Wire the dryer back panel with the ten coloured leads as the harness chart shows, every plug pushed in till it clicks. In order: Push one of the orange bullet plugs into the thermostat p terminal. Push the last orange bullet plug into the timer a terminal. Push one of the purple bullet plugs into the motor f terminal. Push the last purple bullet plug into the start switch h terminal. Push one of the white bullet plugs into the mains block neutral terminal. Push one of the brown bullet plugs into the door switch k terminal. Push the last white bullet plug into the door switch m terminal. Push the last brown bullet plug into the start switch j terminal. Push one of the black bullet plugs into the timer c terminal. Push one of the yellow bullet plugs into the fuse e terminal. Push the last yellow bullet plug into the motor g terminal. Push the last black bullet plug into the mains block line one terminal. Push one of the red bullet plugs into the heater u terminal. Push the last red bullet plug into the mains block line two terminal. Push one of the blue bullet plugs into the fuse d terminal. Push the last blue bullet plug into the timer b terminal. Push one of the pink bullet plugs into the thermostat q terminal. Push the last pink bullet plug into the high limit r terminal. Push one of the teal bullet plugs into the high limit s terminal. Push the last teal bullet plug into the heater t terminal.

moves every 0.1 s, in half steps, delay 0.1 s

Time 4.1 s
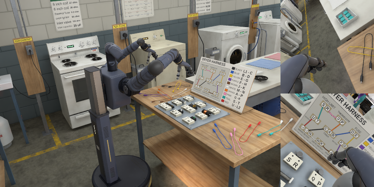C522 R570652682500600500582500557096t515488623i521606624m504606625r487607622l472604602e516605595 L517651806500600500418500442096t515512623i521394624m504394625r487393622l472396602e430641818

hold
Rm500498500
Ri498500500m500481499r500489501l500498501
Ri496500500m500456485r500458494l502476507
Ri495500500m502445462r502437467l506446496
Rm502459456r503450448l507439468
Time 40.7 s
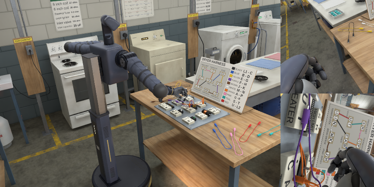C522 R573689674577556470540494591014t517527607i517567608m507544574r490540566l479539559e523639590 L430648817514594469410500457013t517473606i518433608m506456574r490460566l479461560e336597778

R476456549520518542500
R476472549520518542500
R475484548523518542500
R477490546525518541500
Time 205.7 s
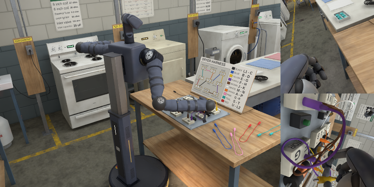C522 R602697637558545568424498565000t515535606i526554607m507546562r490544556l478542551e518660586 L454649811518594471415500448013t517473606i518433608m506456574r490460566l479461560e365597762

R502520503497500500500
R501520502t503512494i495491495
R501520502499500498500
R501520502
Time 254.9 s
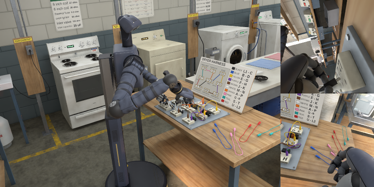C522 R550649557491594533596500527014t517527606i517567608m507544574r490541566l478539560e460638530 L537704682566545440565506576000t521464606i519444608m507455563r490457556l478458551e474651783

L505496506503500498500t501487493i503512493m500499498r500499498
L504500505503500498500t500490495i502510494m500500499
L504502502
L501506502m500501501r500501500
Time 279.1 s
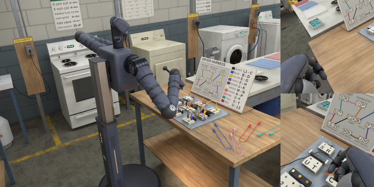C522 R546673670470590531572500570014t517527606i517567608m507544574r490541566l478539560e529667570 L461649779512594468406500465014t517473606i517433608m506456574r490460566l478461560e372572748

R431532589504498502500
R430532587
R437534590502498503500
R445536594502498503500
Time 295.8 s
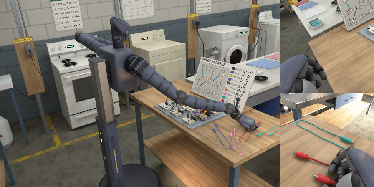C522 R664719594535586539574500433013t517527606i517567607m506543574r490540566l478539559e552659602 L461649779512594468406500465014t517473606i517433608m506456574r490460566l478461560e372572748

Rt500504500i500496500
Rt500505500
Ri500496500
Ri501496500
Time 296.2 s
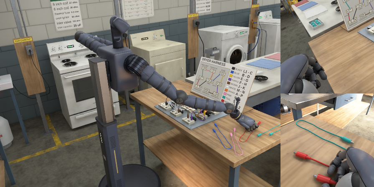C522 R664719594535586538574500433007t518531606i518564607m506543574r490540566l478539559e552659602 L461649779512594468406500465014t517473606i517433608m506456574r490460566l478461560e372572748

Ri501496500
R498504501t500501500i501496500
Rt500502500i500496500
Rt500503500i500496500
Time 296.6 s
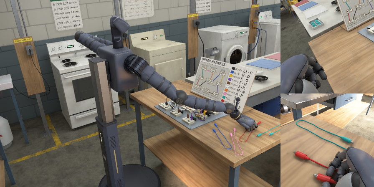C522 R664719594535586538574500433004t518533606i519560607m506543574r490540566l478539559e552659602 L461649779512594468406500465014t517473606i517433608m506456574r490460566l478461560e372572748

Ri500496500
Rt500498500i499500500
Rt500502499i500497499m500500499r500500499
Rt500506497i501494497m500500497r500500497l501501498
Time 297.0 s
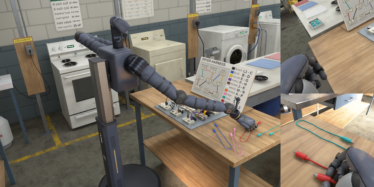C522 R664719594535586538574500433002t518533606i518558607m506543574r490540566l478539559e552659602 L461649779512594468406500465014t517473606i517433608m506456574r490460566l478461560e372572748

Rt501509496i502492496
Rm500500497r500500497l501501497
Ri501493497m500500497r500500497
Rm501500497r500500497l500500498
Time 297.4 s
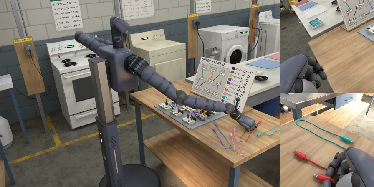C522 R664719594535586538574500433000t518535605i519557607m506543570r490540562l479540556e551659602 L461649779512594468406500465014t517473606i517433608m506456574r490460566l478461560e372572748

Rm501500497r500500497l500500498
Rt500508497i501492497m500500497r500500497l500500498
R499488498t501513493i502487493m500500497l500501498
R499462498t502520487i504481487m500501498r500501498l500501498
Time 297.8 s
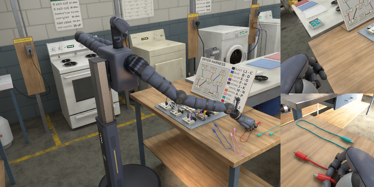C522 R664718594534586538574500433000t518535606i519557608m506543566r490540559l479540554e551660603 L461649779512594468406500465014t517473606i517433608m506456574r490460566l478461560e372572748

R504426502494494505500t502520488i503481487m500501498l500501498
R510394507482482513500t502516491i501485490m500501498r500501498l500501498
R514376512472474520500t502515492i502486491m500501498
R514374512465468523500t503517490i503484490r499501499
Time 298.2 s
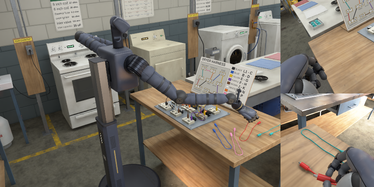C522 R665698595523592531581499442000t517536606i519557608m507545563r491541557l478542551e554657604 L461649779512594468406500465014t517473606i517433608m506456574r490460566l478461560e372572748

R515376511462466522500t503519488i504482488r499501499
R517378513462466520500t503521486i504480486
R515380514461468518500t504522486i505480485r500502499
R511380515459468515500t503520487i504481486
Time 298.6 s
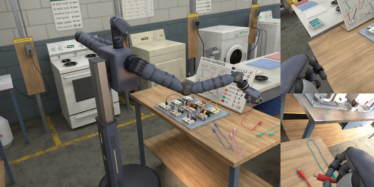C522 R667672597503600505593499464000t517536606i519557608m507545563r490542556l478542551e564641604 L461649779512594468406500465014t517473606i517433608m506456574r490460566l478461560e372572748

R511380515459466512500t502516491i503484490m500501499r500501499l500500499
R511382515458466510500t502512494i503488493m500501498r500501499l500501499
R511384515457468506500t502510495i502490494m500500499
R509384516458468503500
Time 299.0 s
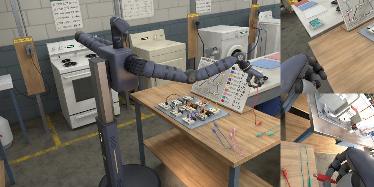C522 R669646599499596473599498489001t517536606i518557608m507546561r490544555l478543550e570624608 L461649779512594468406500465014t517473606i517433608m506456574r490460566l478461560e372572748

R507384517457468502500l500499500
R504384516456468497500
R503386518458466493500
R500388520460466492500
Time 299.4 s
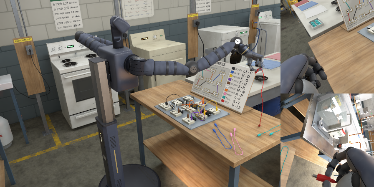C522 R671620602511582444599497515001t518535606i520557608m507545562r490544555l478542550e572614611 L461649779512594468406500465014t517473606i517433608m506456574r490460566l478461560e372572748

R492392526460466489500
R479396532462464488500
R464402543465462486500t501512493i500489493m500500501r500499501l501500501
R447412556469462485500t502514492i501487492
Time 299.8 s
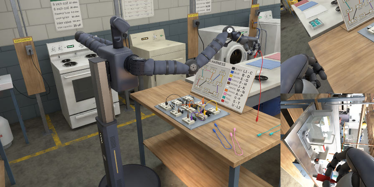C522 R669598607532564430592496539001t518535606i520557608m507545562r490544555l478542550e572613612 L461649779512594468406500465014t517473606i517433608m506456574r490460566l478461560e372572748

R430428567475462486500t502516490i503485490
R419446576482464488500t503518489i504483489
R412466580490468493500t503520487i504481487
R406480582495472496500t503522485i505480485
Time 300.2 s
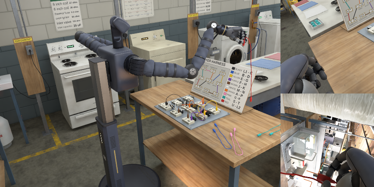C522 R651582625560546435575496566000t518536606i519556608m507545562r490543556l478542551e570623612 L461649779512594468406500465014t517473606i517433608m506456574r490460566l478461560e372572748

R404490582499474498500
R404496582500476500500
R405500581501478502500
R405502583502478503500
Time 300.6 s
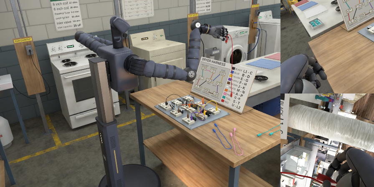C522 R630581643572544447561496579000t517536606i518557608m507545562r490543556l478542551e568628619 L461649779512594468406500465014t517473606i517433608m506456574r490460566l478461560e372572748

R405502583502476503500
R404502582501476502500e483510559
R404502582501478502500e483502559
R405500583501478502500e492488537
